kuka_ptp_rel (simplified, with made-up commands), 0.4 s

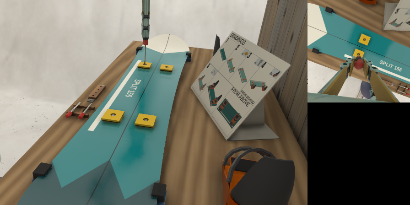R joints 50 32 92 -2 55 29, 541 -625 177, 0 -4 -100, -98 -21 1, 32. Torso joints 20. Base. Camera -764 -834 483, 88 10 -46, 14 -99 7

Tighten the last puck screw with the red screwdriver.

PTP_REL {A1 -0.33, A2 0.50, A3 -1.04, A4 -0.44, A5 1.23, A6 34.70}
GRIP(23.6)
